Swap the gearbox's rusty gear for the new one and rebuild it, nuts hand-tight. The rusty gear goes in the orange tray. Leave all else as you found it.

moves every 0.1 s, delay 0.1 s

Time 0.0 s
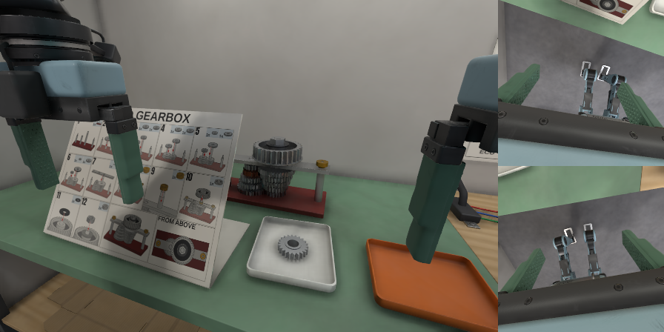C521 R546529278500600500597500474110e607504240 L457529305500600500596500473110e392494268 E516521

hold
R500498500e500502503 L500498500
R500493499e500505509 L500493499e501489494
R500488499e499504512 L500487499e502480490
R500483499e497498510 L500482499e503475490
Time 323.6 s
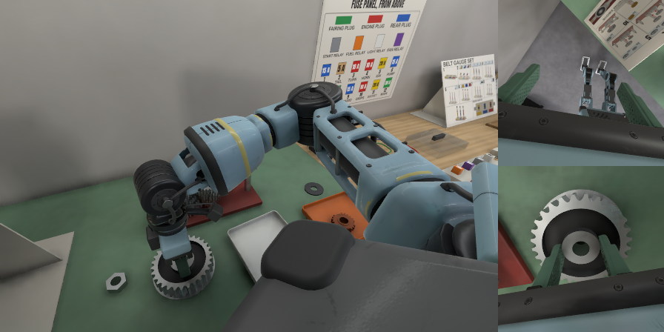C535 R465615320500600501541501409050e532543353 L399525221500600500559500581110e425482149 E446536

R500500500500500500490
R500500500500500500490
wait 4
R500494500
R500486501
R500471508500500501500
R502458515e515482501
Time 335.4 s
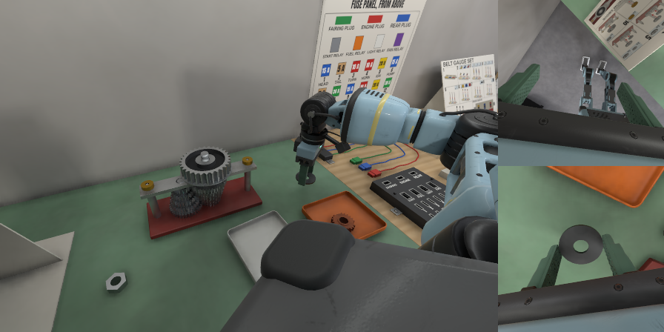C535 R536603385499600501459501409059e600549336 L399525221500600500559500581110e425482149 E446536

R461471492500485500500
R461472492500486500500
R461472492500486500500
R460472492500485500500
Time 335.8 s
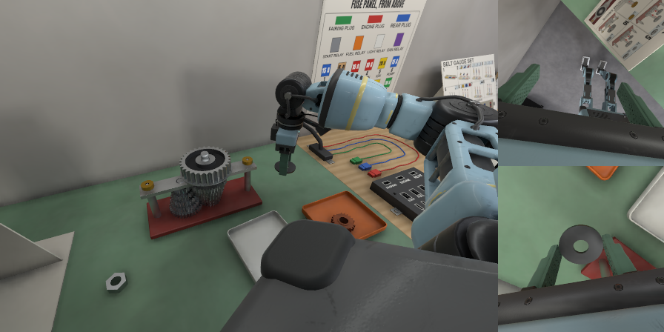C535 R519591381499600501480501402059e589546343 L399525221500600500559500581110e425482149 E446536

R460473492500485500500
R459475491500485500500e468484514 Le500500500
R458477491500484500500e466482512
R457478491500483500500e464483511
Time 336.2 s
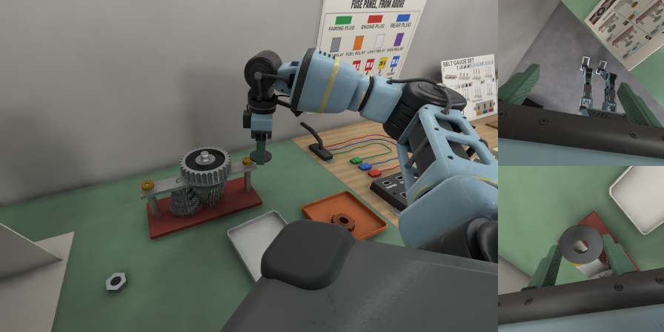C535 R503581377499600501501501400059e575539349 L399525221500600500559500581110e425482149 E446536

R457481491500483500500
R455484491500484500500
R454488491500484500500
R455494491500483500500
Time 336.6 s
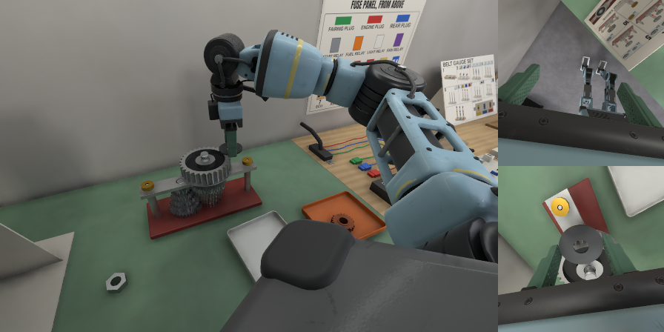C535 R481574372500600501529501404059e557534353 L399525221500600500559500581110e425482150 E446536

R460501491500484500500
R476503494500490500500
R492501499
hold
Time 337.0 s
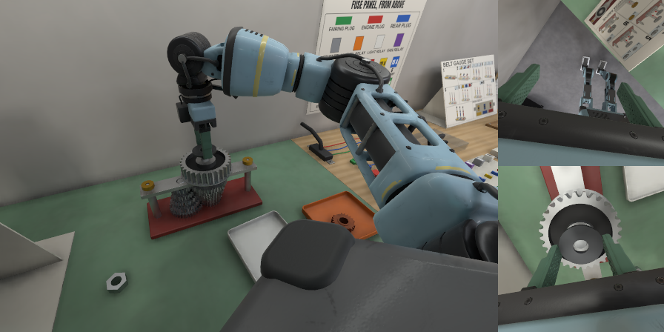C535 R472575370500600501541501409059e547532353 L399525221500600500559500581110e425482150 E446536

R501500500
hold
R500501500
R500502500
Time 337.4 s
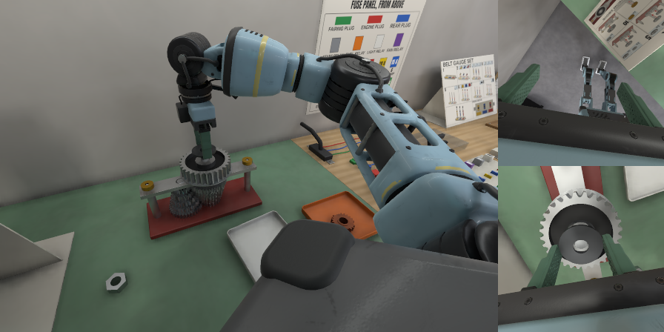C535 R472575370500600501541501409059e547533353 L399525221500600500559500581110e425482150 E446536

R500504500
R500505500
R500505500
R500505500
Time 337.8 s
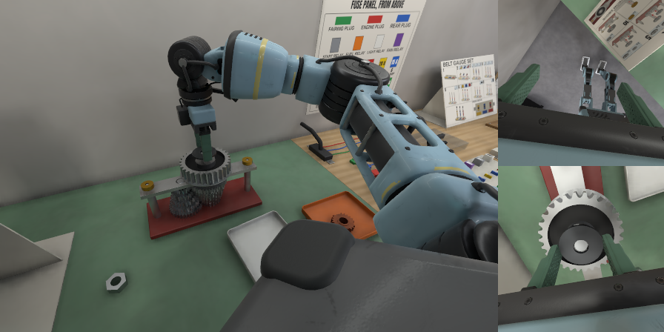C535 R472577370500600501541501409059e547533353 L399525221500600500559500581110e425482149 E446536

R501505500
R501505500
R500506500
R500506500e501498501
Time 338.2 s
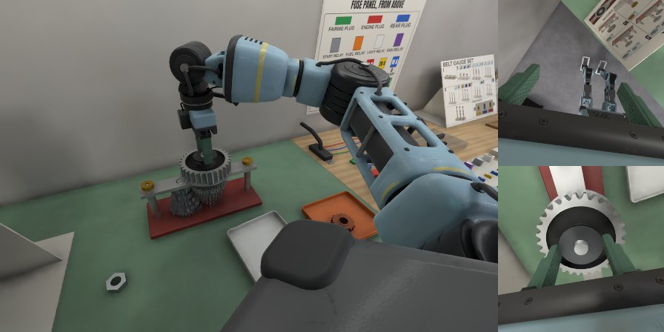C535 R472580370500600501541501409059e548534353 L399525221500600500559500581110e425482149 E446536

R500506500
R500504500
R500502500
hold
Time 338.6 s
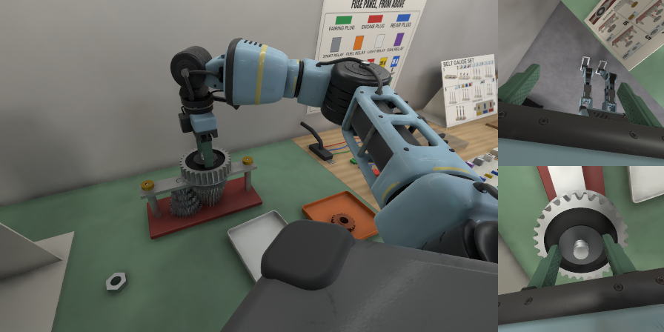C535 R472581370500600501541501409059e548534353 L399525221500600500559500581110e425482150 E446536

R500501500500500500500
hold
R500501500500500500510
hold
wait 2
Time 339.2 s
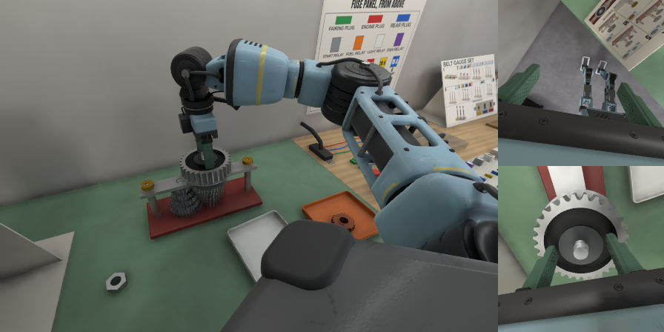C535 R472581370500600501541501409069e548534353 L399525221500600500559500581110e425482149 E446536

hold
hold
R500494500
R499488499500499500483
R494482491500492500500
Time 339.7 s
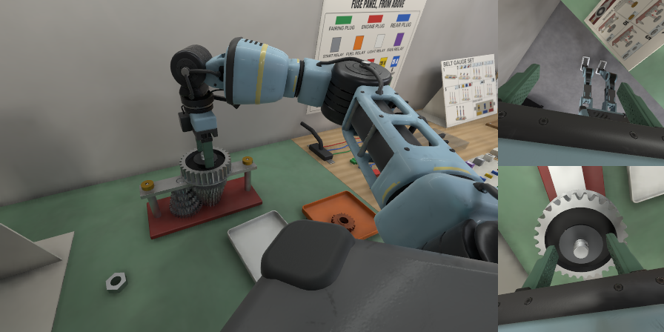C535 R472578370499600501542501409055e548533353 L399525221500600500559500581110e425482149 E446536

R488482482500485500500
R480493472500477500500
R474507465500471499500
R473516462500469499500
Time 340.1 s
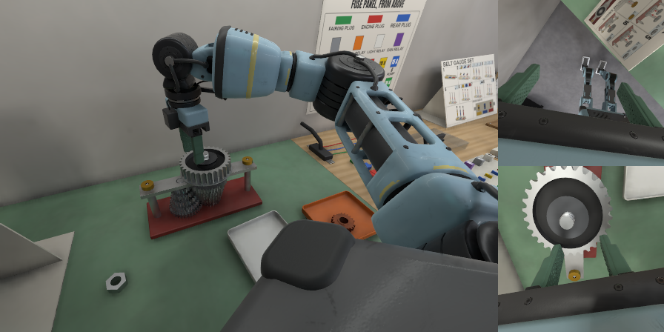C535 R464576359500600501568501427052e541531353 L399525221500600500559500581110e425482150 E446536

R474520463500470500500e477502498
R475522465500471500500
R475525465500471500500
R475526465500471500500
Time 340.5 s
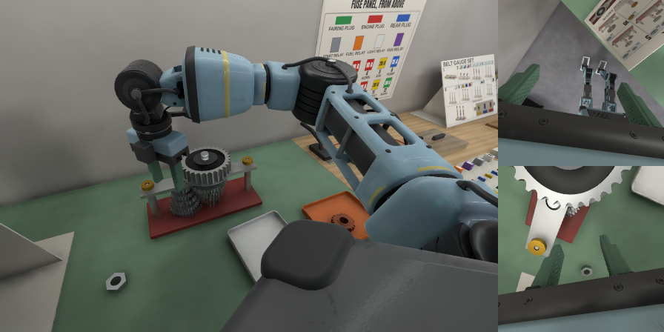C535 R453585342500600501594501465052e530534352 L399525221500600500559500581110e425482150 E446536

R476526466500471500500
R476526465500471500500
R476525465500472500500
R475525466500472500500e467509488
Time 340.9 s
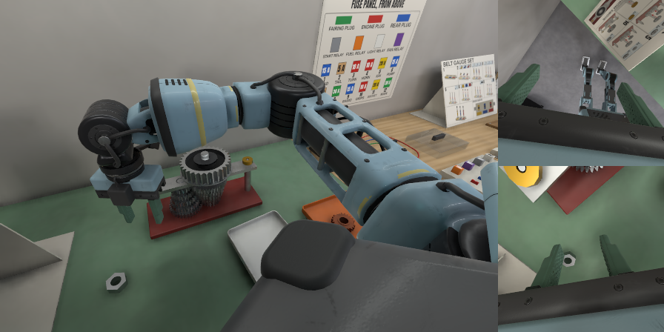C535 R441598325500600501599500514052e517539348 L399525221500600500559500581110e425482150 E446536

R475526466500471500500e467508486
R476525466500471500500
R478523468500474500500
R486515480500484500500
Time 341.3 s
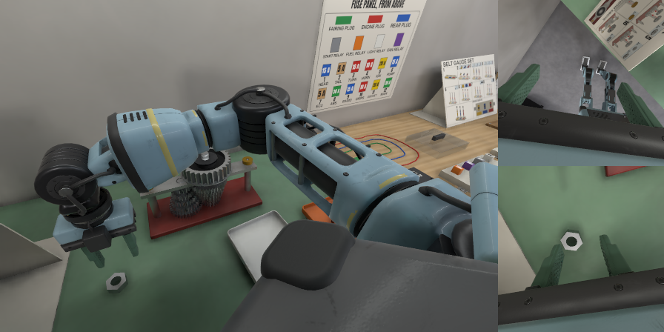C535 R432608312500600501587500549052e504543342 L399525221500600500559500581110e425482150 E446536

hold
hold
hold
R501514500
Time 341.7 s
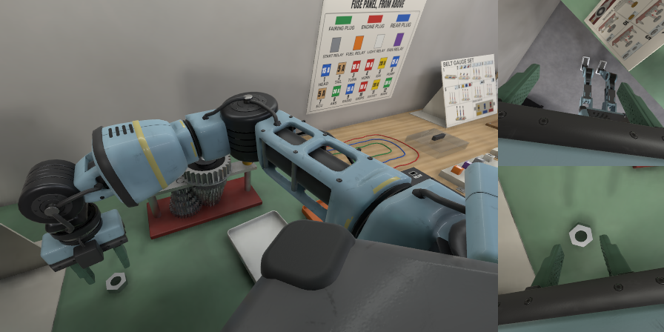C535 R431609310500600501585500553052e502544341 L399525221500600500559500581110e425482149 E446536

R501526500
R500528500
R500521500
R500511500
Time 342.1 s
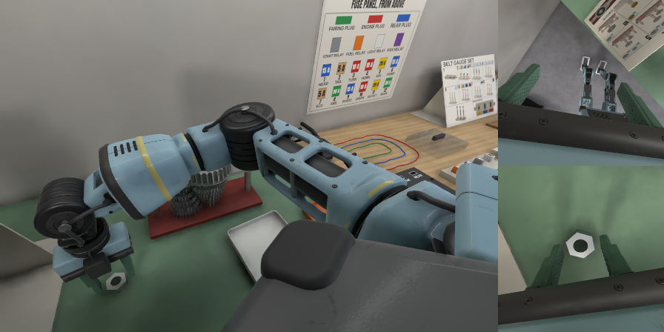C535 R431620310500600501585500553052e502550340 L399525221500600500559500581110e425482149 E446536

R500503500
R500500500
R500500500500500500460
R500500500500500500460
R500500500500500500460
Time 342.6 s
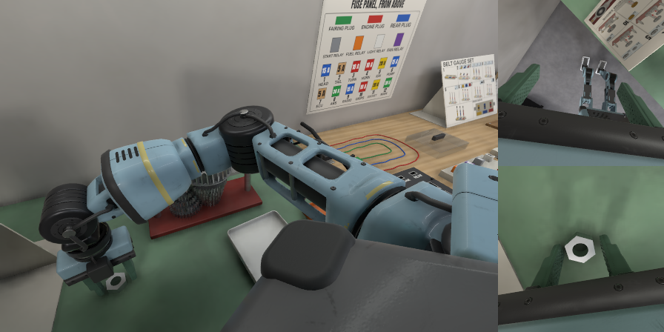C535 R431621310500600501585500553043e502550340 L399525221500600500559500581110e425482149 E446536

R500500500500500500464
hold
hold
R500494500
R501487501
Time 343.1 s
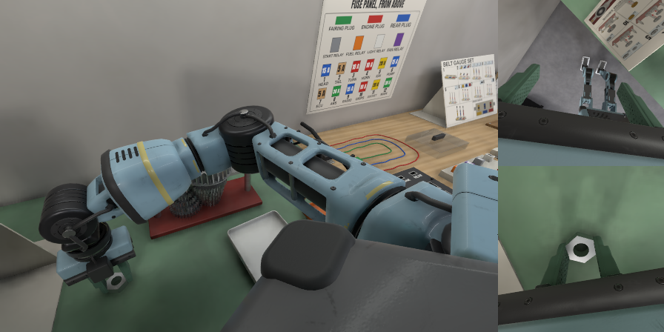C535 R431620310500600501585500553035e502550340 L399525221500600500559500581110e425482149 E446536

R507475509500498500500
R514467519500494500500
R518464527500492500500
R522467531499491499500
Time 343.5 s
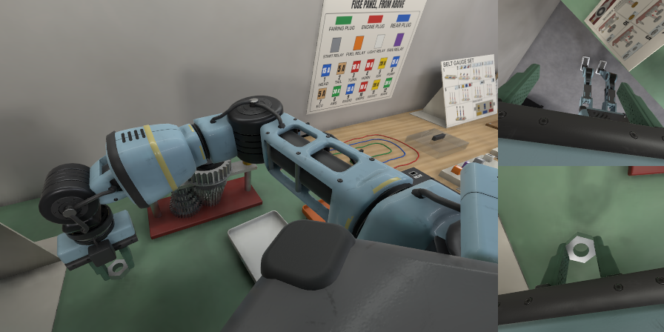C535 R437607318499600501581500559035e509544345 L399525221500600500559500581110e425482149 E446536

R523468532499491499500
R522468532500491499500e528483510
R522469532501491499500
R523469532500491500500
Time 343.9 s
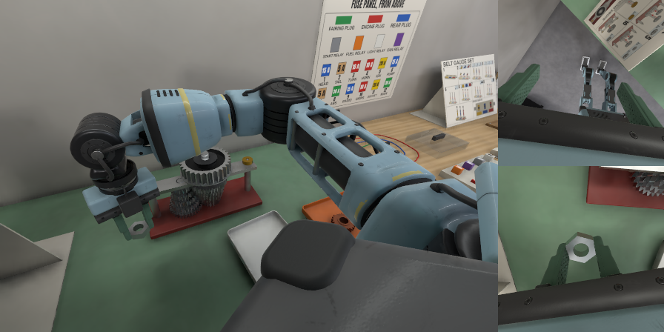C535 R446593332500600501571499570035e522537350 L399525221500600500559500581110e425482149 E446536

R523469532500491500500
R523469533500490500500
R524472534500490499500
R525476536500490499500
